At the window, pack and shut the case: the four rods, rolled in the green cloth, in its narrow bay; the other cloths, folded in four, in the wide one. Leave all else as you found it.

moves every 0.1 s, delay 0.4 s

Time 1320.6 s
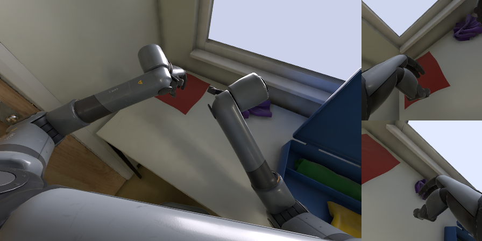C557 R551618336499600498550502586041t517518623i526575625m506575625r485576621e571619248 L499618364499600499449499414041t517482623i526425625m506424625r485424621e409589295 E510556

hold
hold
R500500500 L500500500
hold
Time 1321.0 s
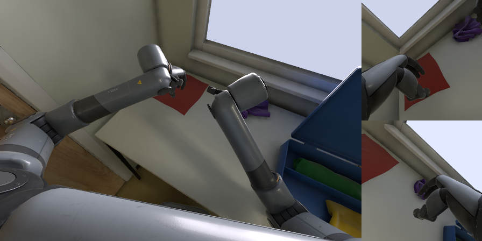C557 R551617336499600498550502586041t517518623i526575625m506575625r485576621e572619250 L499617364500600500449499414041t517482623i526425625m506424625r485424621e411589297 E510556

hold
hold
R497500504e502498505 L499500504
R494500508e504496510 L496500509
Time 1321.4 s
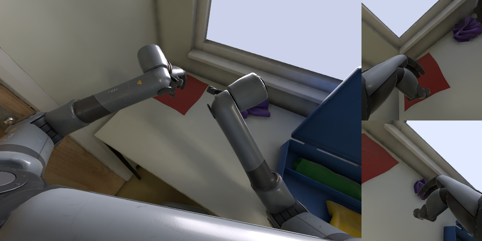C557 R551618336499600498550502586041t517518623i526575625m506575625r485576621e572619249 L499617364500600499449499414041t517482623i526425625m506424625r485424621e410589297 E510556

R491500514e505493515 L493500515
R488501518500501500500e500492518 L491501519
R484501522e498491521 L490501523500501500500
R482502525e501488525 L488502526
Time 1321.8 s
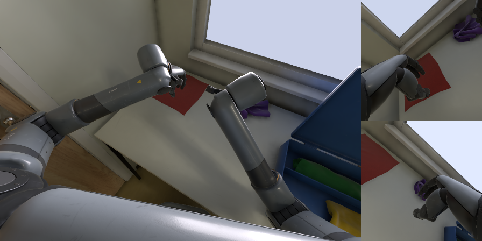C557 R550618337499600498550502586041t517518623i526575625m506575625r485576621e572619250 L498617364500600499449499414041t517482623i526425625m506424625r485424621e410589297 E510556

R482502526e498488524 L487502527
R482503526501501500500e498486524 L487503527501500500500
R481503525e499485524 L487503527501501499500
R482504525e496485522 L486504526
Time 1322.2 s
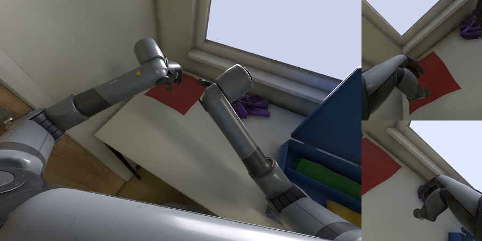C557 R544618346500600498551502586041t517518623i526575625m506575625r485576621e572616258 L494618374499600499449499414041t517482623i526425625m506424625r485424621e411587299 E510556

R482504525500501501500e496484523 L486504526
R482505525e496482523 L486504526
R483507525e497481522 L486507525500501500500
R482508525e498478522 L486508525
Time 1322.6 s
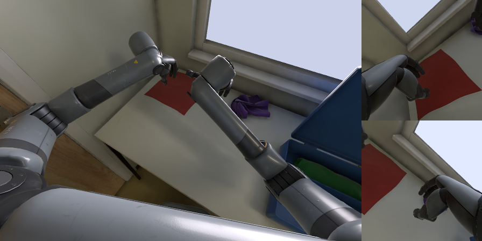C557 R536620357500600498552501585041t517518623i526575625m506575625r485576621e572609269 L489619386500600500448500415041t517482623i526425625m506424625r485424621e413585301 E510556

R483510524e498477522 L486511524
R484511523501501501500e495477520 L486512523501500500500
R486511521e490483515 L488512520
R487510518e485489510 L489510517501501501500
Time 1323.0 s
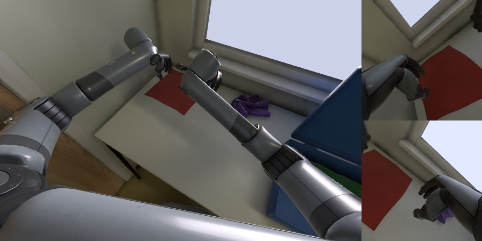C557 R528623368500600498553502585041t517518623i526575625m506575625r485576621e570602279 L483622397500600499447499415041t517482623i526425625m506424625r485424621e415582304 E510556

R490509512e487494507 L491508512
R493506508 L495505508
R497503504 L497503504
hold
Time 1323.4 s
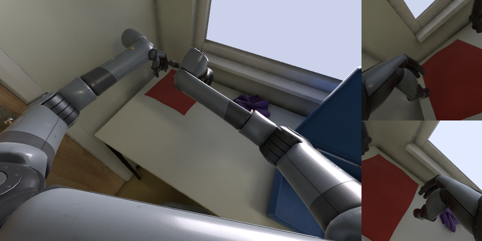C557 R522627378499600498554502584041t517518623i526575625m506575625r485576621e567592287 L477627406500600500446500416041t517482623i526425625m506424625r485424621e420581307 E510556

hold
hold
R500500500500501500500
hold
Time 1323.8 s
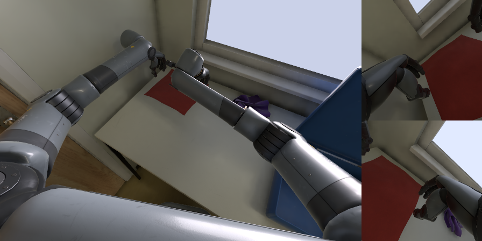C557 R519630381499600498554502584041t517518623i526575625m506575625r485576621e563590289 L475629410500600500446500416041t517482623i526425625m506424625r485424621e423581309 E510556

hold
hold
R501502500 L501502500
R501505500 L501505501500501500500
R501510501 L501509503
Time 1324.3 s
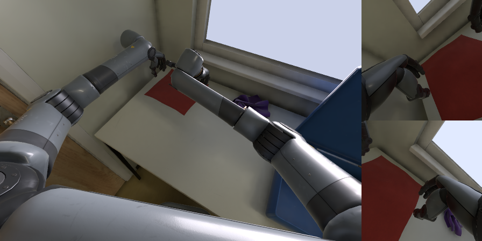C557 R519630381499600499554502584041t517518623i526575625m506575625r485576621e563590289 L475629410500600500446500416041t517482623i526425625m506424625r485424621e423581309 E510556

R501513501 L501512504500501500500
R501515501500501499500 L501515504500502499500
R501517500 L501516504
R501518500 L501517503500501500500
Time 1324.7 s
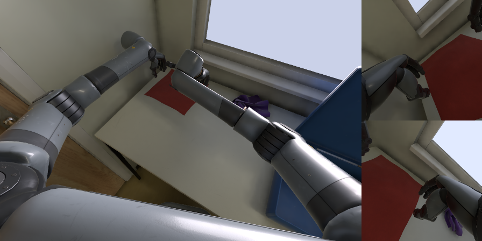C557 R519631381499600499554502584041t517518623i526575625m506575625r485576621e563590289 L475630410500600500445500416041t517482623i526425625m506424625r485424621e423581309 E510556

R501518500 L501517502
R500515500 L501516501
R500513500 L500514500
R501510500 L500510500
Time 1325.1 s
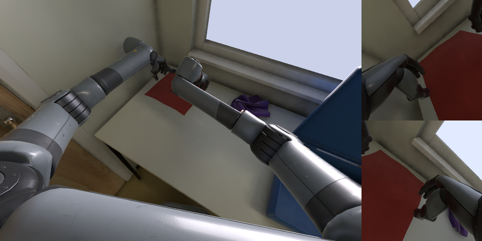C557 R520638381500600498555501583041t517518623i526575625m506575625r485576621e561592288 L476637412501600500444500417041t517482623i526425625m506424625r485424621e427582310 E510556

R500507500 L500507500
hold
R500501499
hold
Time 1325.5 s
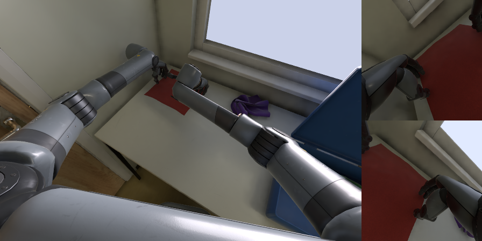C557 R520645382500600498555501583041t517518623i526575625m506575625r485576621e560593287 L476644412500600500443500418041t517482623i526425625m506424625r485424621e430584310 E510556

hold
L500500500
R500501500 L500501500
R500502500500500501500 L500502500
R500503499 L500502500500501500500
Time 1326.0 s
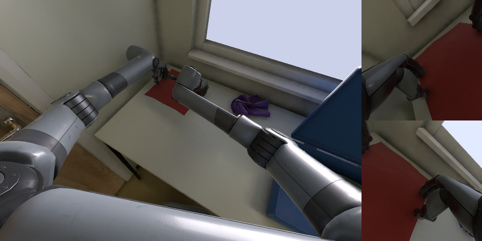C557 R520646382500600499555501583041t517518623i526575625m506575625r485576621e560594287 L476645412500600500443500418041t517482623i526425625m506424625r485424621e431584310 E510556

R500502499
R500501500500501500500 L501500500
hold
hold
hold
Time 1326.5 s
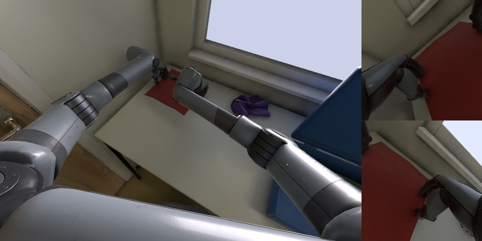C557 R520647381499600499555502583041t517518623i526575625m506575625r485576621e560594287 L476646412500600500443500418041t517482623i526425625m506424625r485424621e431584310 E510556

L500500500
hold
R500502500 L500502500
Rm500501499 L500503500
R500503499 L500504500
R500503500 L500505500
R500503500 Li500499500
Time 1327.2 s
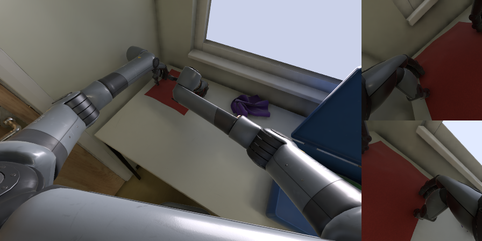C557 R520647382499600499556502583041t517518623i526575625m506575625r485576621e559594287 L476646412500600500443500418041t517482623i526425625m506424625r485424621e432584310 E510556

Rm500500501
R500504500
Lt500500501
hold
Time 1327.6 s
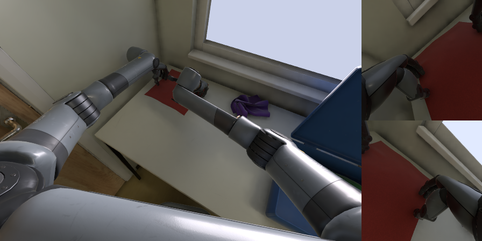C557 R520647382499600499556501583041t517518623i526576625m506576624r485576621e559594287 L476646413501600500443501418041t517482623i526425625m506425624r485424621e432584311 E510556

Li500498501m500499501
Ri500499500m500499501 Li500499500
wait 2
R500505501500500500500
R500504500 Lm500498500
R500504500
Rm500501501 Lt500500499
hold
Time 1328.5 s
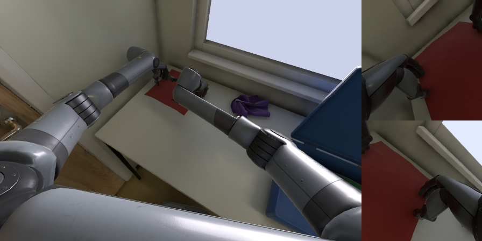C557 R520647382499600499556501583041t517518623i526575625m506575624r485576621e559594287 L476646413500600500443500418041t517482624i526424625m506425625r485424621e432584311 E510556

Li500501500
hold
Rt500501500m500502501
L499506500m500499501
hold
Lt500500501
hold
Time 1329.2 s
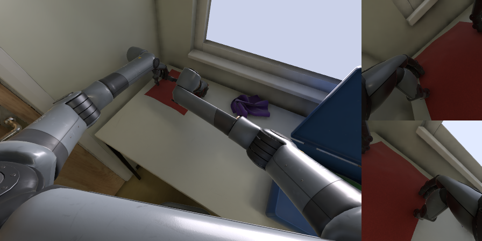C557 R520647382500600500556500583040t517518623i526575625m506575625r485576621e559594287 L476646413501600501443501418041t517482623i526424624m506424624r485424621e432584311 E510556

Rm500502501
R500504501500500500500
L499506500500500500500
R500505501500500500500t500500501
hold
Rm500503501
R501505501m500502500 L500506500
R501504501
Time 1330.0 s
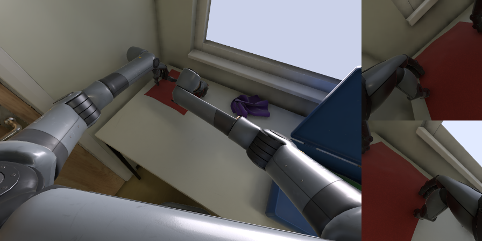C556 R520647382500600501556500583040t517518623i526575625m506575625r485576621e559594287 L476646413500600501443501418041t517482624i526425624m506425625r485424621e432584311 E510556

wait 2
Rt500499499 Lt500501499
R501504501499500500500 L499505500
Lm500499500
Ri500501500 L499505500t501501500
Rm500501501 L499506500
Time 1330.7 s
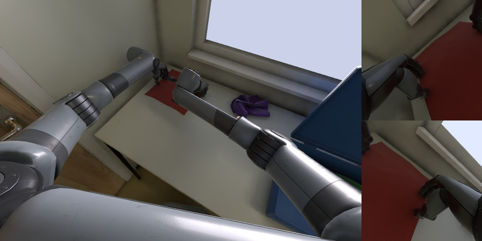C556 R520647382500600500556500583040t517519624i526575625m506576625r485576621e559595287 L476646413500600501443501418041t517482624i526425624m506424625r485424621e432585311 E510556

Li500499500
R500504501m500500501 Lt500500501
R500505501
R501505501499500501500
hold
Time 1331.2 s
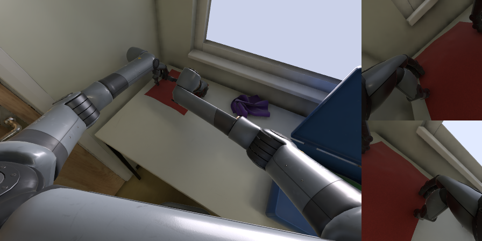C557 R520647382500600500556500583041t517518623i526575625m506576624r485576621e559594287 L476646413501600501443501418041t517482623i526425624m506424624r485424621e432585311 E510556

Rt501500501
R500505500t500500501
hold
Rt500505500i500495500m500495500r500494500 Lt500495500i500504500m500505500r500505500
Rt500506500
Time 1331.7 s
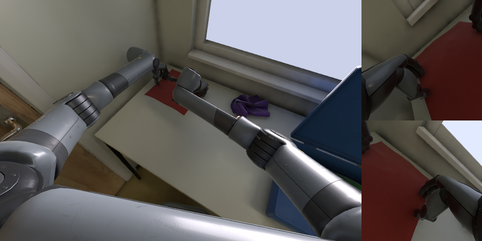C556 R520647382499600500555500583041t517518624i526575625m506575624r485576621e559594287 L476646413500600501443501418041t517482624i526424624m506424624r485424621e432585311 E510556

R500504500m500495500 L499505500i500504500m500505500
R501504501t500506500i500495500m500495500r501494500 Lt500495500i500504500m500505500r500505500
Rt500505499i500495500m500495500r501494500 L500506501t500495500i500504500m500505500r500505500
R501505501t500506499i500495500r501494500 Lt500495500i500504500m500505500
Rt500506500i500495500m500496500r501494500 L500506500t500494500i500504500m500505500r500505500
R501504501i500495500m500496500r501494500 Lt500494500i500504500m500505500r500505500
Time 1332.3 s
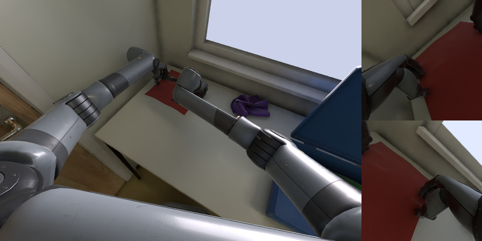C556 R520647382499600499555501583033t516522624i526571625m506571624r485571621e559594287 L476646413500600500443500418035t517479624i526428624m506429624r485429621e432585311 E510556

Rt500503500i500495500m500496500r501494500 Lt501494500i500504500m500505500
Rt500505500i500495500m500496501r501494499 Lt501493499i500504500m500505500r500505500
R501505501t500506500i500495500m500496501r501494499 Lt501493499i500504500m500505500r500505500
Ri500495500m500496500r501494500 L500505501t500494500i500504500m500505500
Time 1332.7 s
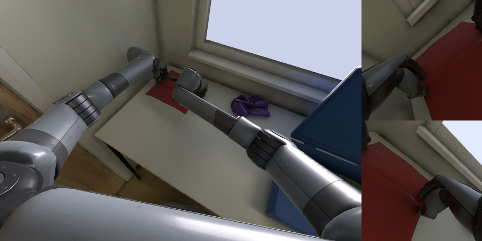C556 R520647382499600500556501583022t517527623i525566625m506566624r486564621e559594287 L476646413500600500443500418026t516476624i525433624m506434625r486434621e432585311 E510556

Rt500506500i499495500m500495500 Li500504500m500505500r500505500
Rt500507500i499494500m500495500r500495500 L499506500t500496500i500504500m500505500r500505500
R501504501t501507499i499494499m500495500r500494500 L499506500t500494500i500504500m500505500r500505500
Rt501503499i499493499m500495500 Lt500494500i500505500m500505500r500505500
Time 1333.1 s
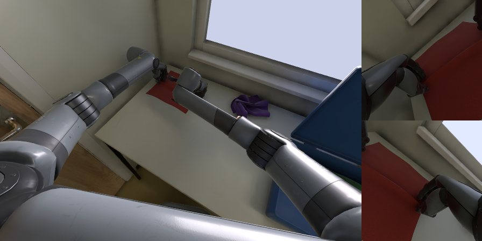C556 R520647382499600499555501583014t516530624i525561625m506561624r487557621e559594287 L476646413500600500443500418016t517471624i525437624m506440625r486439621e432585311 E510556

Ri499493499m500495500 Lt500494500i500505500m500506500r500505500
R501505501m500495500 Lt500498499i500505500m500506499r500505500
Rm500494500 L499506501i499506500r500504500
Rt501513497i500494498m500498499 Li499506499m500501499
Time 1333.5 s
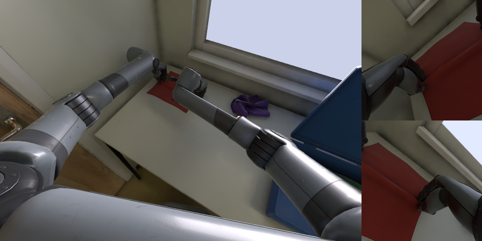C556 R520647382499600499555501583003t516536625i524555625m506555625r487550621e559594287 L476646413500600501443501418006t517466624i524442625m506446625r487446621e432585311 E510556

R500505500t503523492i499489495m500496497 L498506500t500495499i500504499m500502499
R500504500t504532487i499484493m500494495 Lt501485496i500505497m500504498
Lt503476492i499510495m500507497
Lt504470487i499514493m500509495
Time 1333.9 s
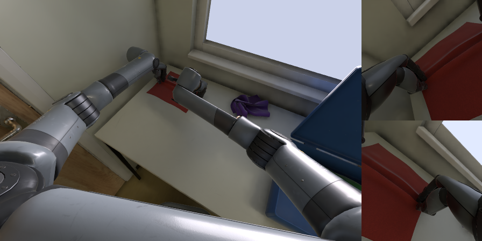C557 R520647382499600500555501583000t516534624i524551625m506551625r487547621e559594287 L476646413501600501443501418001t516466625i524446625m506450625r487451621e432585311 E510556

R501505501m500491496 Lt503473488
hold
R501504500 L499506500
hold
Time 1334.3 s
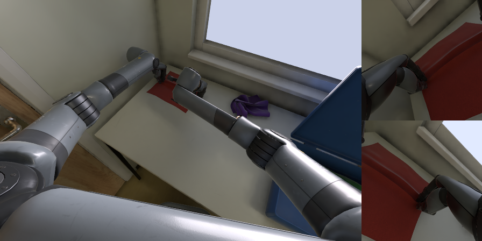C557 R520647382499600499555501583000t516536624i524550625m506552625r487547621e559594287 L476646413501600501443501418000t517463624i524449624m506450625r487452621e432585311 E510556

hold
R501505501
hold
hold
R501504501
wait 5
R501505501
hold
hold
L499506500
R501504500
hold
R501504501
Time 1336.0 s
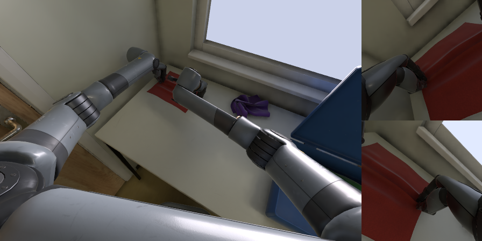C556 R520647382499600499555501583000t516535624i524549625m506552625r487547621e559594287 L476646413501600501443501418000t517462623i524449624m506451624r487452621e432585311 E510556

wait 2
R501501501 L499503500
R501497501 L499499500
R501491501 L499492500
R500484501500501499500 L500485500
R500479500 L500479500500499501500
R500478499501500499500t504529488 L500477499
